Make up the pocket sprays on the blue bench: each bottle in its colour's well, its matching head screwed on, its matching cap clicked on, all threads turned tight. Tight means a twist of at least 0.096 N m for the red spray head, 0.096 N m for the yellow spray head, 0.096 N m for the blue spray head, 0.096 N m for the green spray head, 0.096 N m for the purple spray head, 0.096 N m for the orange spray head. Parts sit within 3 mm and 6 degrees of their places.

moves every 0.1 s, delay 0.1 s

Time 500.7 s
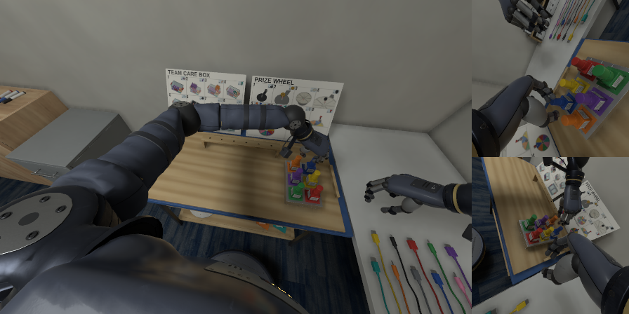C552 R601611294500600500447500585026t515526624i524567625m506568625r490540566l478539559e634549200 L569622345517594529410503543025t515474624i523433625m507433625r490457559l478460554e461572340 E523553

L441494503493489501500r500500503
L441494503493489502500r500500502l501500502
L441494503494488502500r500500502e446490493
L442494503494488502500l500500502
L441493504493489502500l500500502
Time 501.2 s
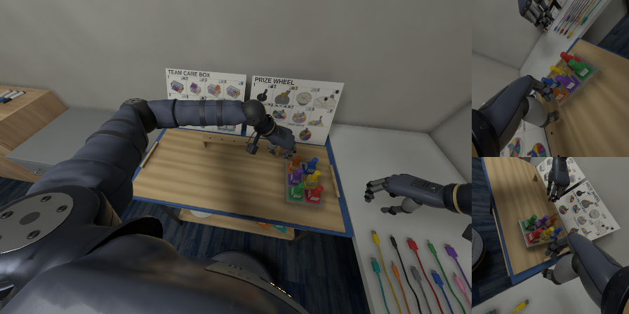C552 R601611294500600500447500585026t515526624i524567625m506568625r490540566l478539559e634549200 L538618346510597521403505523026t515474624i523433625m507433625r490459565l479460557e431569339 E523553

L441494504493489502500
L441494504494489501500
L442494503494489501500
L442494503493489502500
L442494503493489502500
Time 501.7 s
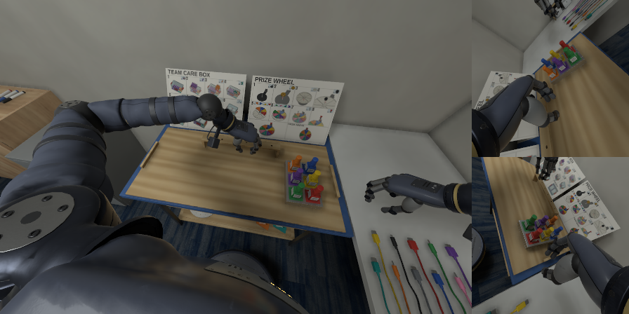C552 R601611294500600500447500585026t515526624i524567625m506568625r490540566l478539559e634549200 L506615347505599512400505502026t515474624i523433625m507433625r490459566l478460559e403565327 E523553

L443494504494489502500
L449494503495490502500
L457496502495492501500
L468497502496494501500
L479498502498496501500
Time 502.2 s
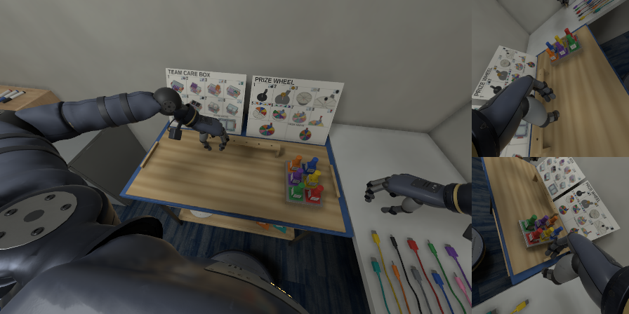C552 R601611294500600500447500585026t515526624i524567625m506568625r490540566l478539559e635549200 L479612348501600502401502484026t515474624i523433625m507433625r490459566l478460559e384558309 E523553

L489499501499498501500
L495499501
hold
L500500500
hold
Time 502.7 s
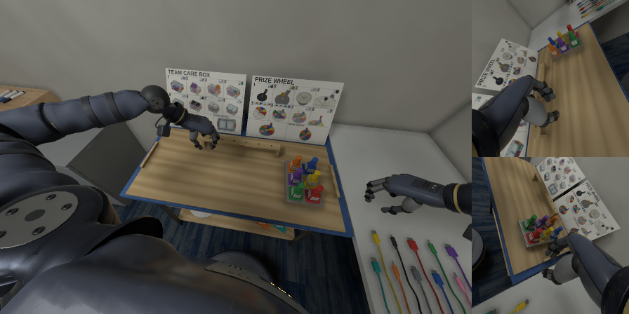C552 R601611294500600500447501585026t515526624i524567625m506568625r490540566l478539559e634549200 L472611349500600500402500480026t515474624i523433625m507433625r490459566l478460559e381556305 E523553

hold
L500500500500499500500
hold
hold
hold
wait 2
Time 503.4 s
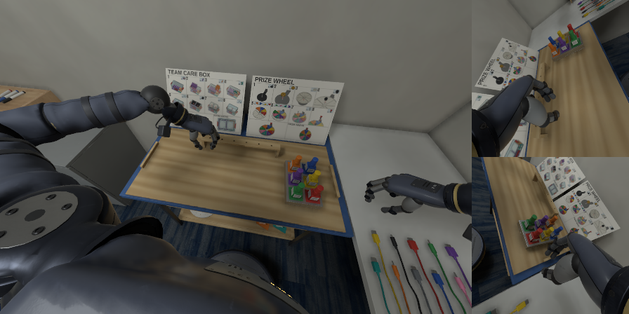C552 R601611294500600500447501585026t515526624i524567625m506568625r490540566l478539559e634549200 L472611349500600500402500479026t515474624i523433625m507433625r490459566l478460559e381556305 E523553

hold
hold
hold
hold
hold
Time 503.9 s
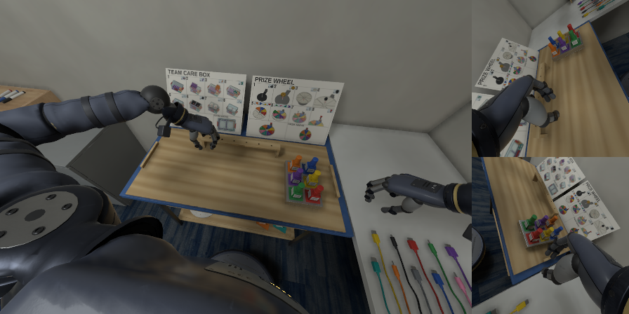C552 R601611294500600500447501585026t515526624i524567625m506568625r490540566l478539559e634549200 L472611349500600500402500479026t515474624i523433625m507433625r490459566l478460559e381556305 E523553

done
